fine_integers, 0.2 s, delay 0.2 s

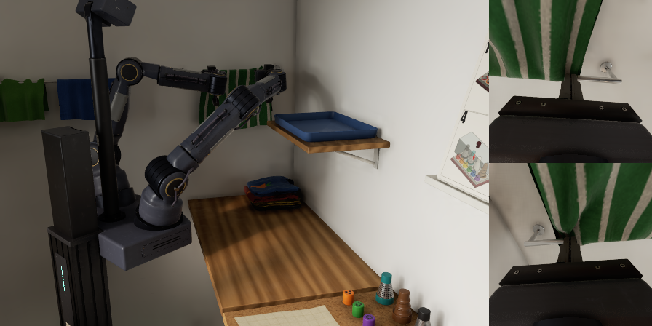R 707 -36 576, 55 83 9, -83 55 1, 1. L 512 92 576, 54 83 9, -84 54 0, 1. Base. Camera -754 -1337 729, 69 67 -27, 69 -72 -1
70694,-3576,57604,-7208,13550,7952,150,51175,9180,57575,-7291,13450,8025,56,0,0,0

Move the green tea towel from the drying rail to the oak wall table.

70589,-3109,57609,-7276,13544,7986,0,51472,9450,57538,-7292,13469,8013,506,-1,-5,2
